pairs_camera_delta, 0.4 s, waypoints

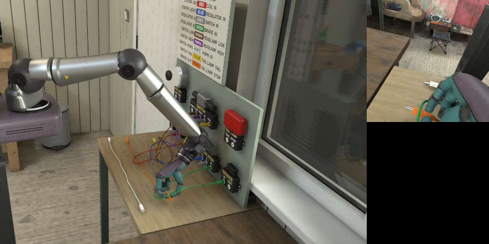R -52 261 1200, 1 100 -5, -96 -1 -29, 0, tips 18 34 106, 19 55 108, 6 44 67, -10 41 60, -22 41 54. Base. Camera 742, 7 -92 -39

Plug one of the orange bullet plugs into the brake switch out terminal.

position x=+6 y=-2 z=+1 rotation rx=+0.2 ry=-3.5 rz=-1.9 grip=-1 thumb thumb_x=+0 thumb_y=+5 thumb_z=-3 index index_x=+1 index_y=-6 index_z=-3 middle middle_x=+0 middle_y=+0 middle_z=-1 ring ring_x=+0 ring_y=+0 ring_z=-1 little little_x=+0 little_y=+0 little_z=-1 | base forward=+0 left=+0 turn_left=+0.0
